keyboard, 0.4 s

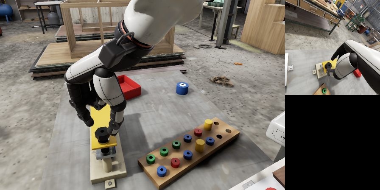R -95 265 324, 0 100 0, -89 0 46, 24, tips 21 34 176, 21 97 178, 9 62 105, -14 57 94, -30 56 85. Base. Camera 1284, 0 52 86, 100 1 0

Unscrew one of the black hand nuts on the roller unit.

> d1 f18 s1 q9 x14 thumb -1 1 1 index -1 -1 1 middle 0 0 1 ring 0 0 2 little -1 -1 1
